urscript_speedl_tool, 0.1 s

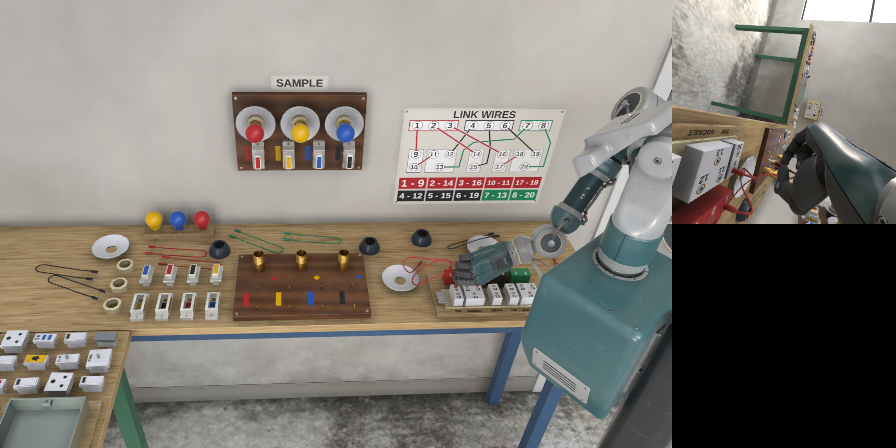R 315 952 1018, -63 55 54, -65 0 -76, 0, tips 17 39 107, 19 52 109, 7 45 62, -10 44 55, -22 42 50. Base. Camera 1916, 2 63 78, 100 -3 0

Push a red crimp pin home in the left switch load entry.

speedl(in_tool([0.000, 0.000, 0.000, 0.00, 0.00, 0.00]), a=5)
rq_move(255)
set_thumb([0.000, 0.000, 0.000])
set_index([0.000, 0.000, 0.000])
set_middle([0.000, 0.000, 0.000])
set_ring([0.000, 0.000, 0.000])
set_little([0.000, 0.000, 0.000])
set_base([0.000, 0.000, 0.00])
